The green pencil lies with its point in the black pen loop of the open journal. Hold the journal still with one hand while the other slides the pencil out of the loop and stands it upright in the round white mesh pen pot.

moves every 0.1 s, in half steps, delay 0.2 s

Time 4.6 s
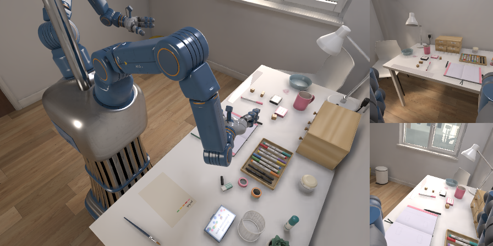C545 R544632398541507591591486461115t500428616i515570617m485570617e494559367 L445617547596515476476500403115t500572616i515429617m485429617e366540535

hold
R500504500 L500502500
R500514500e500514500 L500512500e500514500
R500526500e500528500 L500528500e500528498
R500538500e500540500 L500540500e500540500
R500548500e502546498 L500546500e502546504
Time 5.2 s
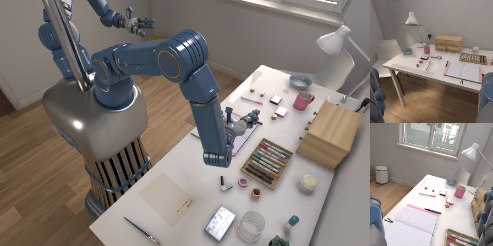C545 R544635398541507591591486461115t500428616i515570617m485570617e494560367 L445619547596515476476500403115t500572616i515429617m485429617e366542535

R498552500e502550498 L500550500e502548506
R500544500e500544500 L500546500e500544502
R500540500e500542500 L498542500e500542500
R500540500e500540500 L498540500e500540500
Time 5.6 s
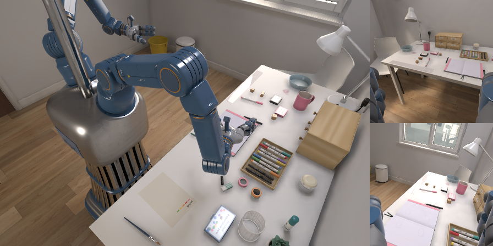C545 R544645398541507591591486461115t500428616i515570617m485570617e495570366 L445630547596515476476500403115t500572616i515429617m485429617e367552536

R500540498e500540500 L500540498e500540500
R500538498e500540500 L500538500e500540500
R500538500e500538500 L500536500e498538498
R498538500e500538500 L500536500e498538498
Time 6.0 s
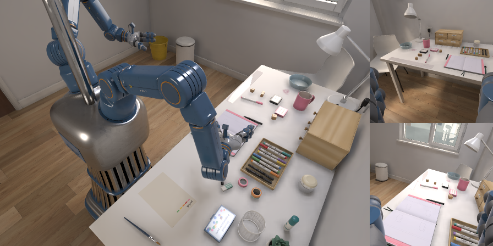C545 R544654398541507591591486461115t500428616i515570617m485570617e495579366 L445639547596514476476500403115t500572616i515429617m485429617e367561536

R498538500e500538500 L500540500e500540500
R500538500e500538500 L500540500e500540500
R500534500e498536502 L500534500e500536496
R500524500e496528504 L498524500e496528492
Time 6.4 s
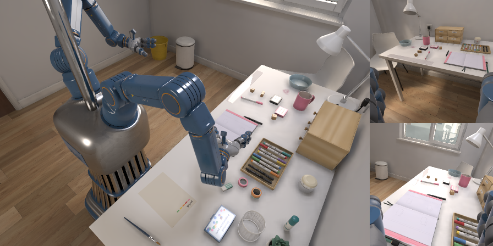C545 R544662398541507591591486461115t500428616i515570617m485570617e495588366 L445646547596515476476500403115t500572616i515429617m485429617e366570536

R500512500
L500502498
hold
L500502500
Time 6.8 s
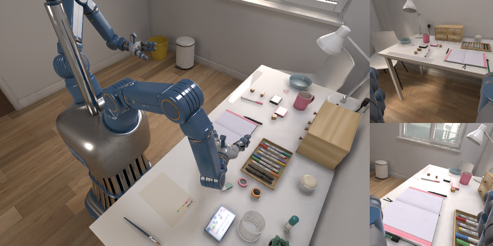C545 R544667398541507591591486461115t500428616i515570617m485570617e494594367 L445651547596514476476500403115t500572616i515429617m485429617e366575535

hold
hold
hold
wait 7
R491508516494496500500t500501500i500498500m500498500 L517508489496498506500t500499500i500502500m500502500
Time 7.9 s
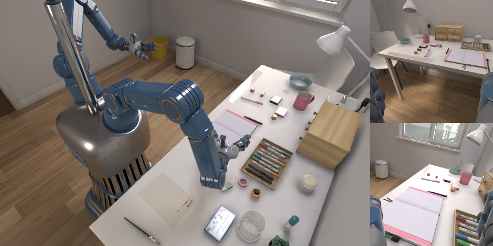C545 R544667398541507591591486461115t500428616i515570617m485570617e494594367 L445652547596515476476500403115t500572616i515429617m485429617e366575535

R480516535486490497500t500507500i500493500m500493500 L537518478494498510500t500493500i500507500m500507500
R471526551478486495500t500512500i500488500m500488500 L558528465489496515500t500488500i500512500m500512500
R467532560472484495500t500511500i500489500m500489500 L568534457485494521500t500489500i500511500m500511500
R463534562470482495500t500510499i500490499m500490499 L570534453485494521500t500489499i500511499m500511499
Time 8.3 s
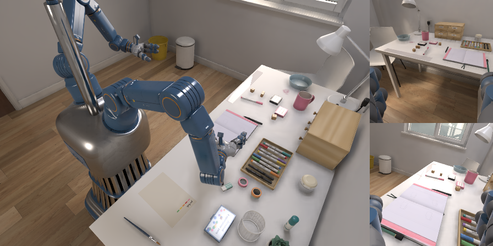C545 R541670403536513592592483466111t500432617i515566618m485566618e495592368 L450654544595518477477495403112t500568616i515434618m485434618e368576535

R465536558470482495500t500510499i500490499m500490499 L571536451485494521500t500489500i500511500m500511500
R465536554468482496500t500511500i500489500m500489500 L571536449485494523500t500489500i500511500m500511500
R465534550468482496500t500511497i500488497m500488497 L571536449485494523500t500489500i500512500m500512500
R466534546470482495500t500512495i500488495m500488495 L569534447485494523500t500489500i500511500m500511500
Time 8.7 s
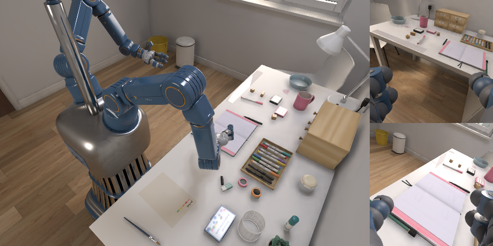C545 R533678417525532591595473483085t500445616i515553617m485553617e496588374 L466662533592531478483480403085t500555616i515447618m485447618e379577535

R468534542470480495500t500512493i500488493m500488493 L567534445485494523500t500489500i500512500m500512500
R470532541470480495500t500513494i500487494m500487494 L567532445485494521500t500488500i500512500m500512500
R470532537470482495500t500512496i500488496m500488496 L565532445485494523500t500488500i500512500m500512500
R470530535470482497500t500512498i500488498m500488498 L565532441485494523500t500496499i500502499m500502499
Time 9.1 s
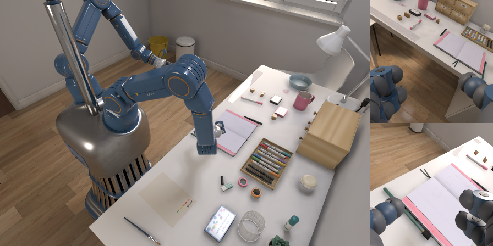C545 R526685427514552584594467504057t500459611i515539612m485539612e497583381 L482670522587544477492467406060t500542616i515460618m485460618e392579534

R472528531470482497500t500510499i500492499m500492499 L565530439485494523500t500492497i500507498m500507498
R477526527470482495500t500506499 L563530439485494523500t500495500i500505500m500505500
R477524525470482495500t500505500i500495500m500495500 L561528439485494523500t500495499i500504499m500504499
R477522523470482495500t500502499i500498500m500498500 L561528437485494523500t500491497i500508498m500508498
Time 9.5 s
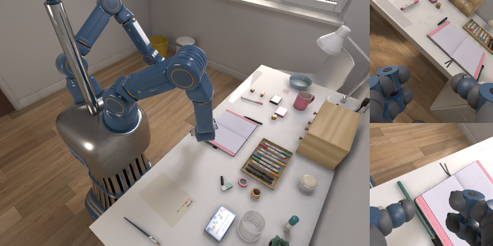C545 R520692434506569572591467524033t500472608i515527609m485527609e498580387 L496677509579556475503455411043t500533615i515468617m485468617e407583529

R481520519470482495500t500505497i500496498m500496498 L561526435485494523500t500501500i500500501m500500501
R487520515470482495500t500501500i500499500m500499500 L561526433483494523500t500496499i500503499m500503499
R491518516470482497500t500504499i500497499m500497499 L561524433483494523500t500503502i500499501m500499501
R493514516468482496500t500500501i500499501m500499501 L559522435485494521500t500499501i500501500m500501500
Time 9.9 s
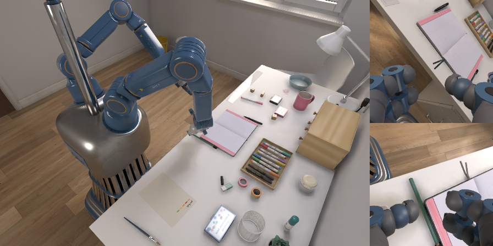C545 R516696438501582557586470541027t500475607i515524609m485524609e499577394 L508683496570565471514447416032t500527614i515473616m485473616e419590524

R493512514468482494500t500501500i500499500m500499500 L557520433485494521500t500503501i500498501m500498501e547564480
R494508510470482495500t500499501i500500501m500500501 L558518429483494523500t500502501i500499501m500499501e552566469
R494506510470482495500 L558516427483494523500
R491500512470482495500 L558516429485494523500
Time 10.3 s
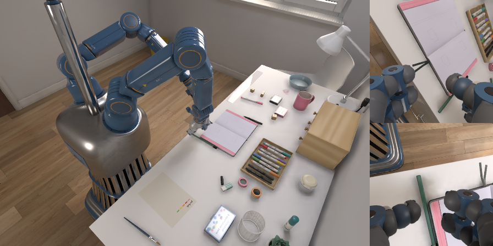C545 R514700442497594534577480561023t500477607i515523609m485523609e500575406 L523689479558573465530440426035t500529615i515472617m485472617e429605523

R490498509470482495500 L558514431485494523500
R492494506474484495500 L551510434485494519500
R492492506476486497500 L543508444487494517500
R494492504482490497500 L532504458491496514500
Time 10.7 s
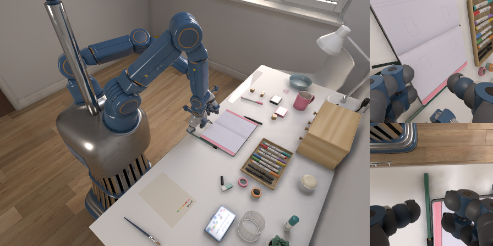C545 R512700444498599512567492574024t500477608i515523610m485523610e496572428 L536692464546578457544438435037t500530616i515471618m485471618e441620511

R496494502488492497500 L523502471494496508500
L513500485
hold
R500498502498500500500 L500498502500500500500
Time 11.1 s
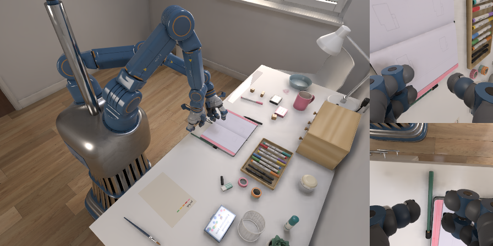C545 R511699444500600501562499579024t500476608i515523610m485523610e490570443 L542693455540579453552438440037t500530616i515471618m485471618e448629498

L500500502
R500500500 L500500500
R498504498t500503500i500497500m500497500 L500502498
R498524502t500501499i500498499m500498499 L498518500
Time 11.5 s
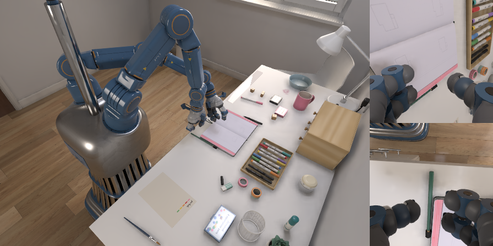C545 R511699445500600500562500579024t500476608i515523610m485523610e489570445 L543693455540579453552438441037t500530616i515471618m485471618e448630497

R496546504t500504498i500496498m500496498 L496538504
R496556506t500501499i500499499m500499499 L498548506
R496554504t500503499i500497499m500497499 L498548504
R498544502502500498500t500505497i500496498m500496498 L498538502
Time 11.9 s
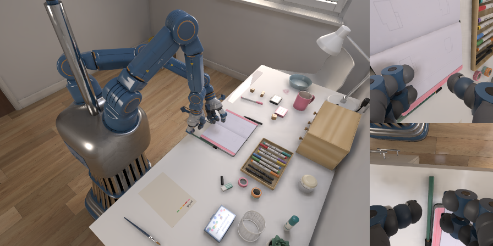C545 R511706445500600500562500579019t500479607i515520609m485520609e493574445 L542699456540579453552438441037t500530616i515471618m485471618e448633497

R498534500i500495498m500495498 L498530500
R498526500t500499501i500501501m500501501 L500520498
R500518500t500497503i500502502m500502502 L500512500
R500508500
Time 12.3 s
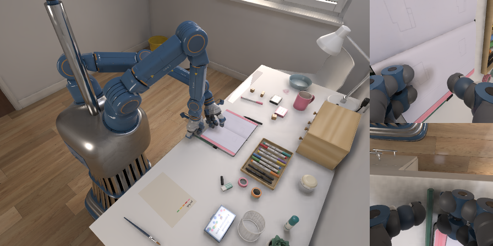C545 R510715445500600500562500579011t500483605i515517607m485517607e502583442 L542707456540579453552438441037t500530616i515471618m485471618e448639495

hold
Rt500497503 L500504498
Rt500496503 Lm500499500
Rm500501501
R500506500t500495504i500501501 Li500499500
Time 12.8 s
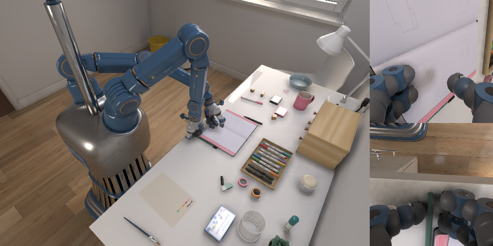C545 R510716446501600501562499579014t500482606i515519609m485519609e504585441 L542707456540579454552439440036t500530616i515472617m485472617e448640495

R500508500
Rt500494505 Lm500498500
Ri500502501 L500504498500500500500
Rt500493505m500501501
R500510498
Rt500492506 Lm500497501
Li499498500
Rt500491506
R500510498t500497504i500498500m500498500
R500504498t500502502i500495500m500495500 Lm499497501
R500500498t500503502
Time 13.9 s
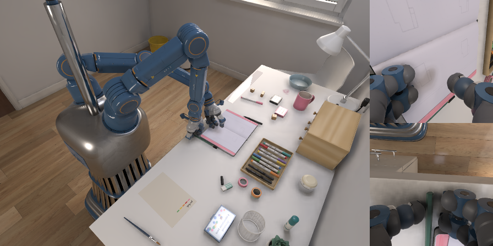C545 R511716446501600500562499579016t500481606i515520609m485519610e503585441 L542707456540579454552439440036t500530616i515472617m485472617e448640495

R500500500t500504501i500495500m500494500 Li499498501m499496502
Rt500504501i500494502m500493503
Rt500505500i500493502m500493502
Rt500504500i500493501m500493500 Lm499497501
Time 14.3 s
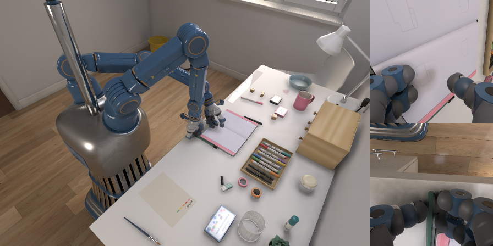C545 R510716445500600500562500579007t500485608i515515610m485514610e503585441 L542707456540579454552439440036t500530616i515471617m485472618e448640495

R500502498t500505500i500494499
Rt500501499i500499499m500499499
Rt500502497i500500498m500499498 Li500499500
Lm498497500
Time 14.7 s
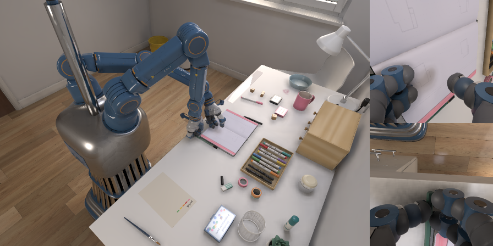C545 R511716446501600501562499579000t500488608i515509612m485509612e503584441 L542707456540579454552439440036t500530616i515471617m485472618e448640495

R494500502i500498499m500497499
R488498505t500502499i500498500
R483498511
R479498515
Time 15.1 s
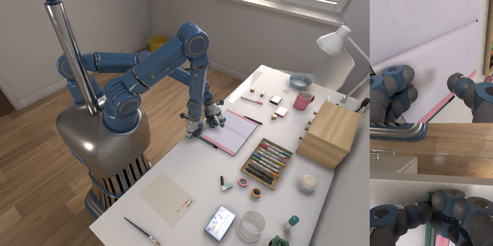C545 R510716446501600500562499579000t500489606i515509611m485509611e503584441 L542707456540579454552439440036t500530616i515471617m485472617e448640495

R477498517
R479496517
R485488511t500502499i500498500
R492478506t500503498i500498499m500497498 Lm497497500
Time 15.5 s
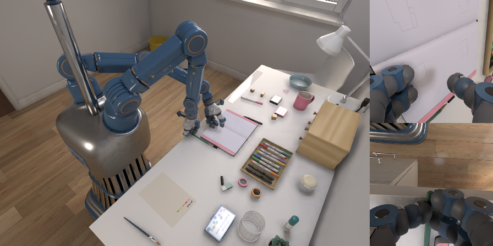C545 R505715449501600500562499579000t500489607i515509611m485508611e502584443 L542707456540579454552439440036t500530616i515471617m485472617e448640495

R500464498i500497499
R504456492i500497498
R507456484t500504497i500496498m500496497 Lm498496501
R509464480t500505497
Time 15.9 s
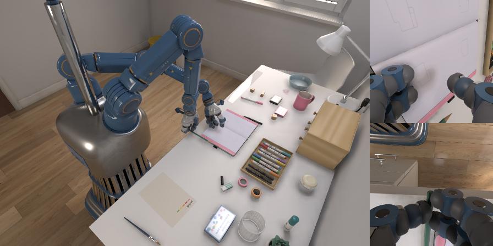C545 R504711450501600500562499579000t500489607i515508611m485508611e497579445 L542707456540579454552439440036t500530616i515471617m485472617e448640495

R507480486i500496497m500495497 Li499499501
R502494494t500506496i500495496m500495496
Rm500494496
Lm499497501
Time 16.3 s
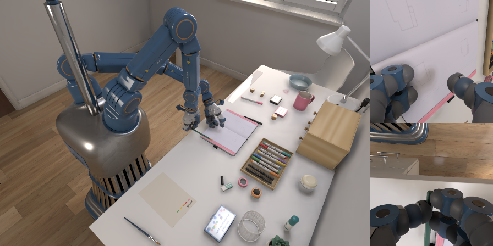C545 R506703447500600501562499579000t500489608i515508612m485507611e492573444 L542707456540579454552439440036t500530616i516471618m484471617e448640495

hold
Li499500500
hold
R500498498500500502500 Lm499497501
R495492486496496506500
R489484471491490512500 L498502496
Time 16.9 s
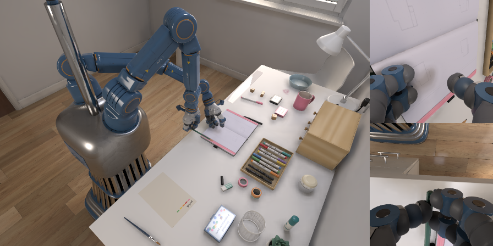C545 R506703447500600500562499579000t500489608i515508611m485507611e492573444 L542707456540579454552439440036t500530616i515471618m485471617e448640495

R484474455487484519500e470494541
R483466441485480525500e468496540
R485462435483478525500
R487458433483476525500 Lm498498501
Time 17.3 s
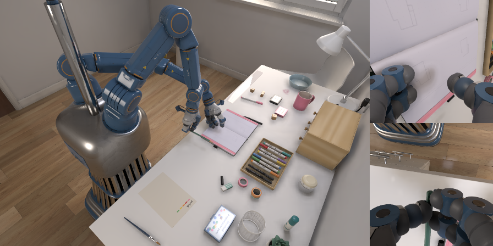C545 R503699439489599493554512583000t500489608i515508611m485507611e487571449 L542707456540579454552439440037t500530616i515471618m485471618e448640495

R491454431483476525500
R494454430481476525500
R498452430481476525500
R502452428483476525500 Lm498499500
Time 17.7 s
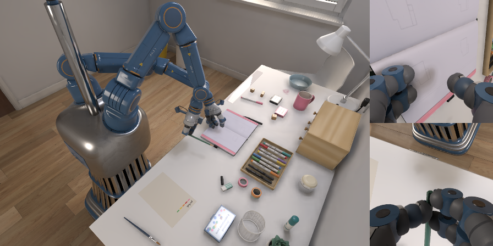C545 R501690427475595480537529588000t500489608i515508611m485507611e483570453 L542707456540579454552439440037t500530616i515471618m485471618e448640495

R506450428483476525500e504506508
R510450428483474525500e503510510
R516450429485474523500e508510506 Li501500500m499499500
R518450429485474523500e510510502
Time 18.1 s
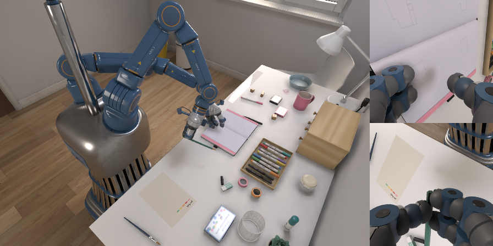C545 R501678409463584460510547588000t500489608i515508611m485507611e482570454 L542707456540579454552439440036t500530616i515471618m484471618e448640495

R524450429485474523500 Li501500499
R528452429485474523500 L498502498i500500499
R531454431485472523500
R533458432487472525500
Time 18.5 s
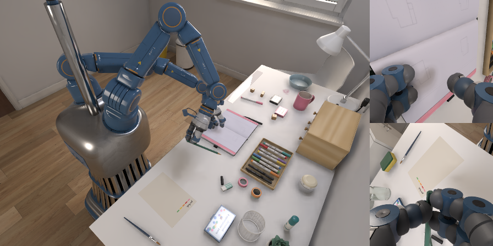C545 R506667393458571443484556582000t500489608i515508611m485507611e484572454 L542707456540579454552439440036t500530616i516472617m484472617e448640495

R537460434487474525500
R541462434489474523500e526522497
R545466436489472523500
R547470438491472526500 Li500500501
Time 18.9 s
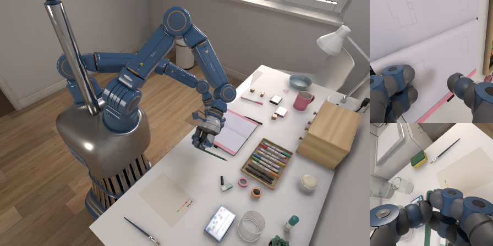C545 R514658379459557429458557570000t500489608i515508611m485507611e489575452 L542707456540579454552439440036t500530616i516472617m485472617e448640495

R549474438491474526500
R551478438491474526500
R553484443493474528500 Li499499500
R555488445493476530500e535538484 Lm500498500
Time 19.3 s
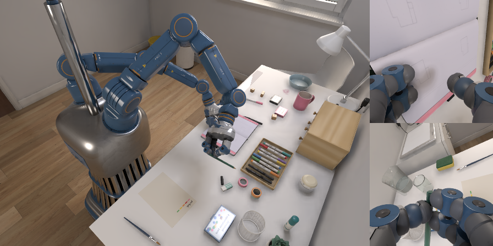C545 R525651365465544417434551555000t500489608i515508611m485507611e496580450 L542707456540579454552439440036t500530616i516472617m485472617e448640495

R557492445493476530500
R557496447493476530500
R557500447493478530500
R559504447493480530500 Lm499498501
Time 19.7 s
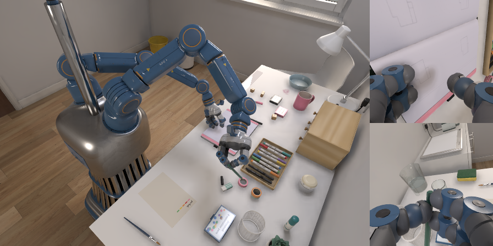C545 R537649352472532410415536539000t500489608i515508611m485507611e503588445 L542707456540579454552439440036t500530616i515472617m485472617e448640495

R559504449493480530500
R559506451491480530500
R554508455491484528500
R548508462493486524500e521546477
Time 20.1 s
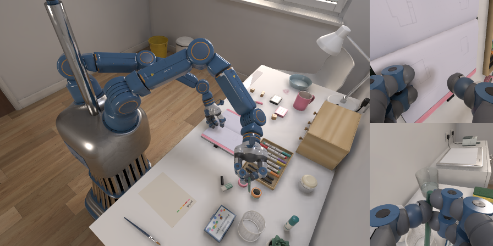C545 R550650341480521404404517524000t500489608i515508611m485507611e511597438 L542707456540579454552439440036t500530616i515472617m485471617e448640495

R535504472495488520500
R525502483495492514500
R512502491
hold
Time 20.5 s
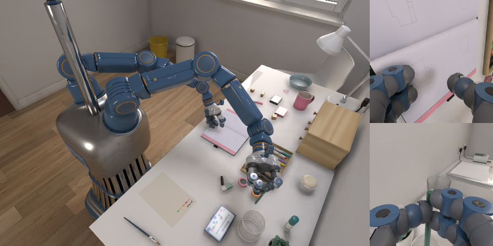C545 R559651334486514402401502515000t500489608i515508611m485507611e516607432 L542707456540579454552439440036t500530616i515472617m485471617e448640495

hold
R498498500 Lm498498501
R498498496
R497498482500498500500 Lm498498500
R494498468 Li500499501
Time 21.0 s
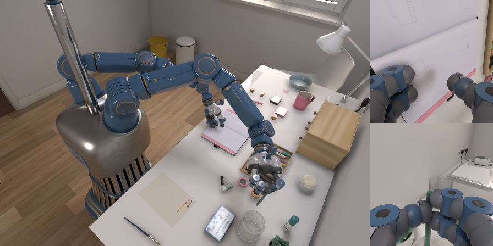C545 R560651333487512402401500513000t500489608i515508611m485507611e516608431 L542707456540579454552439440036t500530616i515471617m485471618e448640495

R492500456 Lm497498500
R492502452
R492510452
R492522456
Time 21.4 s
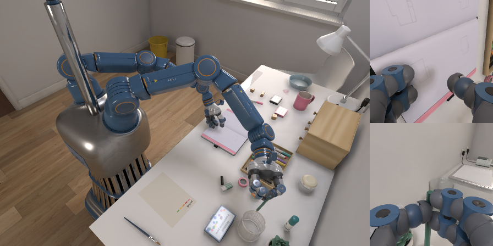C545 R559651327488512401401500513000t500489608i515508611m485507611e517609428 L542707456540579454552439440036t500530616i515471618m485471617e448640495

R495538472 Li499500500
R499554488
R500566498
R498570498 Lm499498501
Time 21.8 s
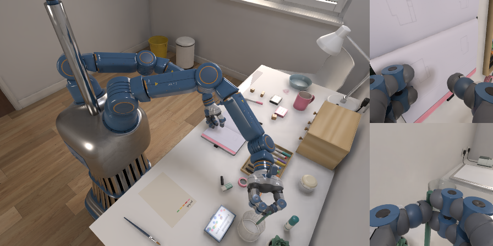C545 R558656318487512402401500513000t500489608i515508611m485507611e519613422 L542707456540579454552439440036t500530616i516471618m484471617e448640495

R500570500
R498566500 Li499500499
R500556500 Lm499499500
R500542498 Lm499499500
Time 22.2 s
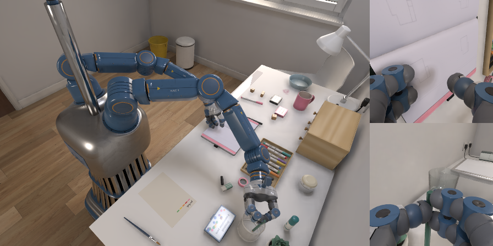C545 R558671317487512402401500513000t500489608i515508611m485507611e520624420 L542707456540579454552439440036t500530616i515471618m484471618e448640495

R500528500
R498516500 Lm499498500
R500508500 Li501500500
hold
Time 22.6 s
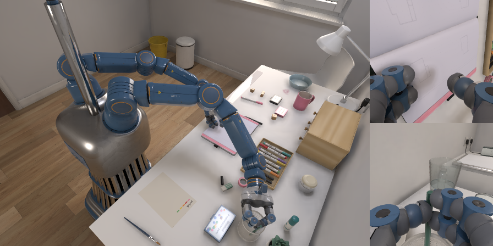C545 R558681317488512401401500513000t500489608i515508611m485507611e521632418 L542707456540579454552439440036t500530616i515472617m485472617e448640495

Lm499498501
Li500499501
Rt500504497i499496497m501495496
R500500500t500502499i500499499m500498499
R500498500t500499500i500501500m500501500
Rt500498500m500501501e500502504
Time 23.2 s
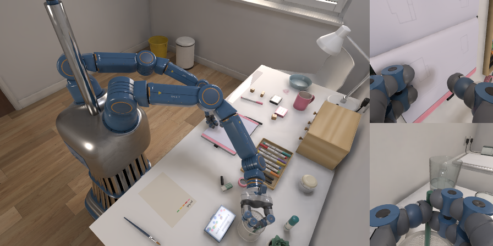C545 R558682317488512401401500512000t500489608i515508611m485507611e521632418 L542707456540579454552439440036t500530616i515471617m485471617e448640495

Rt500497500i500503500m500502501
Rt500494500i500509500m500508499
Rt500489500i500512500m500513498
Rt500490500i500510498m500513499
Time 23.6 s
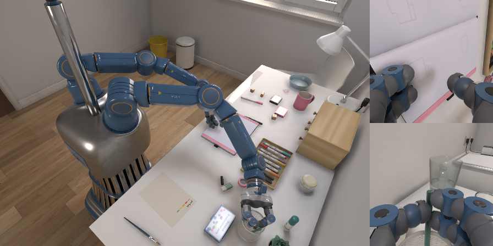C545 R558682317488512402401500512000t500488608i515509611m485508612e521633418 L542707456540579454552439440036t500530616i515471618m485471618e448640495

Ri500509498m500511500 L498498498t500502500i500497500m499496500
Rm500506499 L492478504t500508500i499491500m499489500
R500500502t500499500i500503500m500502499 L487452511t500511500i500487500m499484499e490450536
R501496512t500494500i500506500m500506499 L481440523t500510500i500490500m500489500e488440545
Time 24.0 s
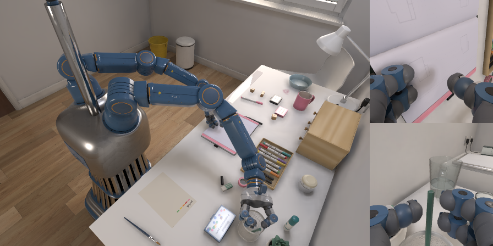C545 R558682317488512401401500512019t500478608i515519610m485520610e521633418 L542707456540579454552439440037t500531616i515471618m485471618e448640495

R503492528t500497500i500503500m500503500 L475446529m500495500e480446549
R505484550t500492500i500508500m500508500 L472456533m501500500e478456549
R509472569t500498500i500503500m500502500 L472462533e478460543
R508464573t500493500i500507500m500507500 L477474525
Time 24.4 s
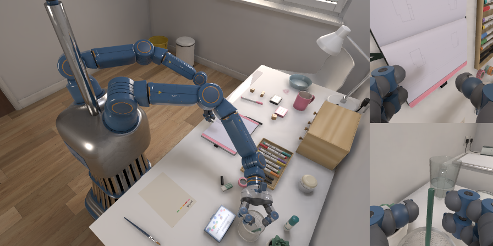C545 R558681320488512402401500512028t500474608i515524609m485524609e520631420 L538696460540579454552439440059t500541616i515460618m484459618e445629504

R507460568t500490502i500510502m500510502 L483484517
R505468550
R504478532i500507502
R501488514
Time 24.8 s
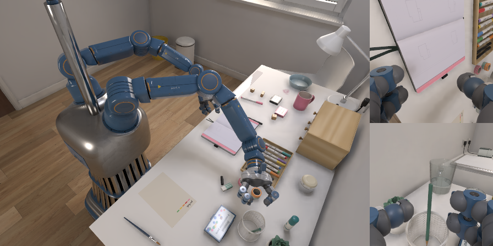C545 R560674336488512401401500512041t500467608i515531610m485531610e519623431 L533690466540579454552439440060t500542616i515459618m485459618e441622512

hold
R500500500
Rm500501500
hold
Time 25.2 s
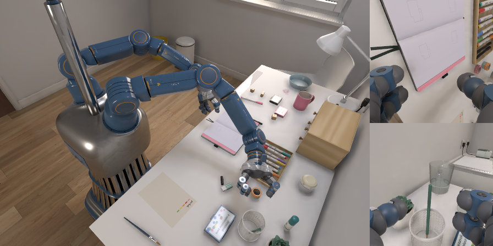C545 R561671340488512401401500512053t500461610i515537611m485537611e518620434 L533690466540579454552439440060t500542616i515459618m485459618e441622512

hold
hold
hold
hold
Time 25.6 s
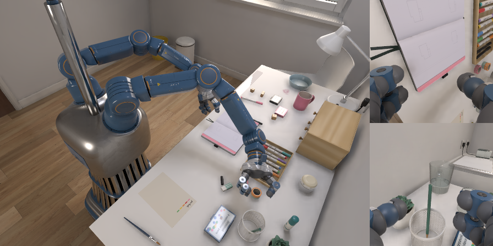C545 R561671340488512402401500512054t500461610i515537611m485537611e518620434 L533690466540579454552439440060t500542616i515459618m485459618e441622512

hold
hold
hold
